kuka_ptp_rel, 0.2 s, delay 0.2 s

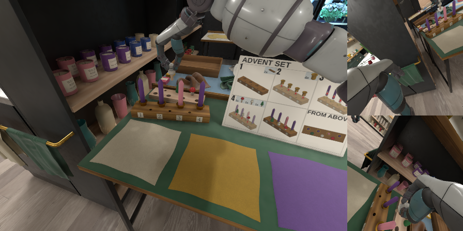R joints 129 25 -73 82 87 -70 -13, 864 56 239, 18 -6 -98, 39 92 1, 11, tips 22 42 152, 30 73 154, 6 75 154. L joints -2 55 75 129 82 -94 5, 409 599 154, 0 0 -100, -100 0 0, 119, tips 21 13 152, 30 -130 154, 6 -130 154. Torso joints 283. Base. Head 4 37. Camera 264 6 446, 80 6 -60, 7 -100 0

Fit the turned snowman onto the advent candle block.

R: PTP_REL {A1 -1.91, A2 0.57, A3 1.32, A4 1.41, A5 3.16, A6 -0.88, A7 -5.85}
R: GRIP(0.0)
